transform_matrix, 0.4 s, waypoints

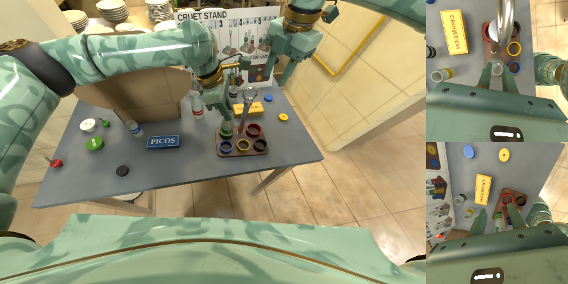R 528 -162 213, 0 1 -100, -80 -61 -1, 46. L 459 -32 127, -6 -40 -91, -99 15 0, 23. Base. Camera 145 3 470, 51 2 -86, 4 -100 0
right matrix: 0.606 -0.796 0.004 0.528 -0.796 -0.606 0.011 -0.162 -0.007 -0.010 -1.000 0.213; gripper: 0.046
left matrix: -0.134 -0.989 -0.059 0.459 -0.903 0.147 -0.405 -0.032 0.409 -0.001 -0.913 0.127; gripper: 0.023
base: 0.000 0.000 0.000

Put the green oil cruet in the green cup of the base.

right matrix: 0.599 -0.801 0.002 0.528 -0.801 -0.599 0.010 -0.162 -0.007 -0.007 -1.000 0.213
left matrix: -0.135 -0.989 -0.058 0.459 -0.903 0.146 -0.405 -0.033 0.409 -0.002 -0.913 0.127; gripper: 0.000
